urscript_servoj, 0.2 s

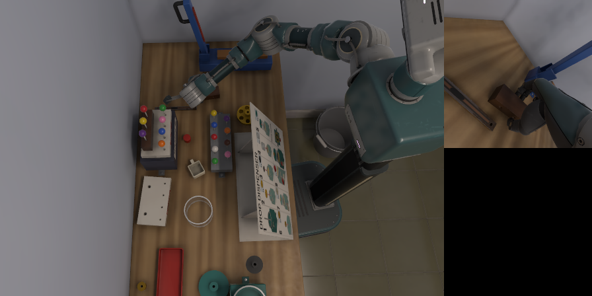R joints 34 44 -57 71 28 -96 114, 462 -401 27, -22 0 -97, -3 -100 1, 47, tips 15 15 124, 24 79 126, 6 77 125, -10 40 66, -21 39 59. Torso joints 873. Camera 514 282 1268, -7 -33 -94, -98 19 1
servoj([0.5964, 0.7660, -1.0026, 1.2444, 0.4849, -1.6743, 1.9910])
rq_move(129)
set_thumb([0.015, 0.015, 0.124])
set_index([0.024, 0.079, 0.126])
set_middle([0.006, 0.077, 0.125])
set_ring([-0.010, 0.040, 0.066])
set_little([-0.021, 0.039, 0.059])
set_torso([0.873])

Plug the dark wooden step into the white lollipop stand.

rq_move(150)
set_thumb([0.015, 0.019, 0.124])
set_index([0.024, 0.074, 0.126])
set_middle([0.006, 0.072, 0.125])
set_ring([-0.010, 0.041, 0.066])
